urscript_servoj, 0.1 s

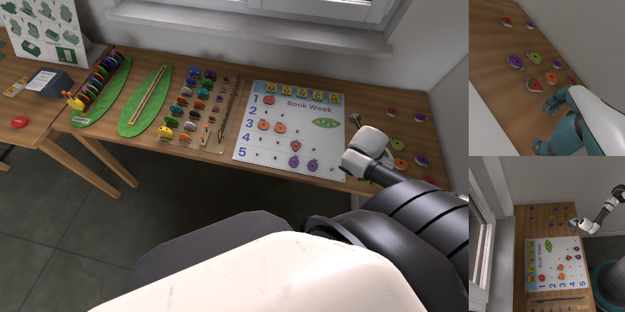R joints -33 56 103 16 -83 124, 212 -580 815, 0 0 -100, -22 -98 0, 49, tips 15 15 125, 23 79 125, 6 78 125, -10 40 66, -21 39 60. Torso joints 411. Base. Camera 54 -30 1497, 46 -18 -87, -36 -93 0
servoj([-0.5777, 0.9712, 1.7900, 0.2846, -1.4449, 2.1685])
rq_move(126)
set_thumb([0.015, 0.015, 0.125])
set_index([0.023, 0.079, 0.125])
set_middle([0.006, 0.078, 0.125])
set_ring([-0.010, 0.040, 0.066])
set_little([-0.021, 0.039, 0.060])
set_torso([0.411])
set_base([0.000, 0.000, 0.0000])

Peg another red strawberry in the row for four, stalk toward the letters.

servoj([-0.8183, 1.2122, 1.6797, 0.4268, -1.1428, 2.3148])
set_index([0.023, 0.078, 0.125])
set_base([0.000, 0.000, 0.0001])
